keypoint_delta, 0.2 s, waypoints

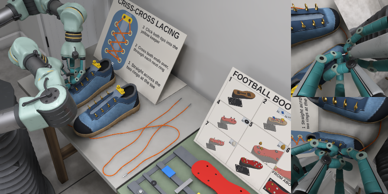R -287 877 982, 41 84 35, -82 51 -27, 18, tips 0 24 114, 12 7 146, -12 7 146. L -272 883 998, -8 89 -44, -70 -36 -61, 9, tips 0 -28 100, 6 2 144, -4 0 143. Base. Camera 1000, 0 70 72, 100 0 0

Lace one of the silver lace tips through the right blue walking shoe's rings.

R501503502500501498500501498t500500499i501500500m500501500 L500500500493496493507504505t500500500i484504489m517500490 B500500500
